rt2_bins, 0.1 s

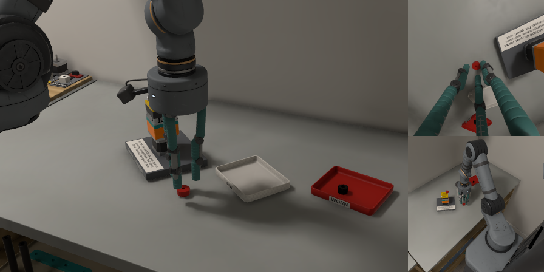R 474 -165 45, -1 0 -100, 37 93 -1, 34. Base. Camera -217 -584 535, 78 42 -46, 46 -89 -3

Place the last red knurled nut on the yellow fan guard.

0 128 128 127 128 128 128 188 128 128 128
